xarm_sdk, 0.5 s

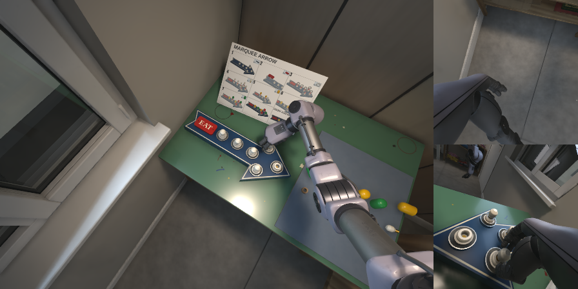R 464 -333 888, 1 0 -100, -2 100 0, 33, tips 15 23 124, 23 71 125, 5 71 125, -11 40 66, -27 38 59. L -168 256 660, -79 -9 -61, -61 -3 79, 96, tips 15 12 123, 26 -105 124, 5 -106 125, -16 -106 122, -40 -102 103. Base. Camera 214 -15 1733, 35 -10 -93, -27 -96 0
right.set_servo_cartesian([464.1, -333.3, 888.1, -179.7, 0.6, -178.7])
right.set_gripper_position(293)
right.move_thumb(14.6, 22.8, 123.9)
right.move_index(22.6, 71.0, 125.1)
right.move_middle(5.0, 70.9, 124.7)
right.move_ring(-11.3, 40.2, 65.7)
right.move_little(-27.1, 37.7, 59.2)
left.set_servo_cartesian([-167.5, 255.7, 659.7, 127.4, -1.8, -84.5])
left.set_gripper_position(850)
left.move_thumb(15.0, 12.1, 123.1)
left.move_index(25.9, -105.5, 124.4)
left.move_middle(5.0, -106.2, 125.3)
left.move_ring(-16.1, -106.4, 121.7)
left.move_little(-39.7, -102.0, 103.2)
base.move(0.0, 0.0, 0.0)

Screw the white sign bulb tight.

right.set_servo_cartesian([465.0, -333.0, 889.3, -180.1, -0.1, -142.8])
right.set_gripper_position(34)
right.move_thumb(17.0, 45.0, 118.6)
right.move_index(21.6, 58.6, 122.6)
right.move_middle(5.0, 59.3, 122.0)
right.move_ring(-11.3, 40.2, 62.7)
right.move_little(-27.1, 37.7, 57.2)
left.set_servo_cartesian([-167.7, 256.2, 659.9, 127.4, -1.7, -84.7])
left.move_thumb(15.0, 12.0, 123.1)
left.move_index(25.9, -105.4, 124.4)
base.move(0.1, 0.1, 0.0)
